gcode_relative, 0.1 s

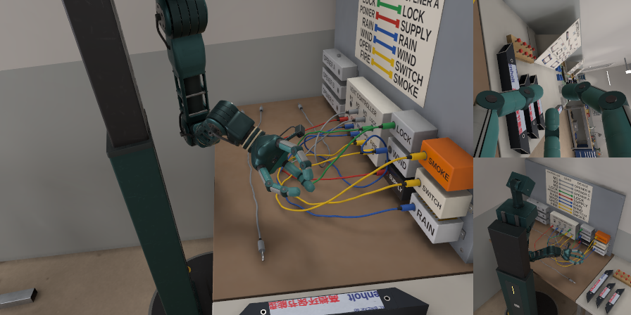R 202 -377 191, 21 -96 -17, -68 -27 68, 27, tips 0 -21 152, 19 11 152, -19 11 152. Base. Camera -55 -872 605, 21 83 -52, 94 -31 -11

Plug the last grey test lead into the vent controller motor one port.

G91 G1 X-11.7 Y10.1 Z-12.6 A2.1 B-1.6 C-3.1 S27.1
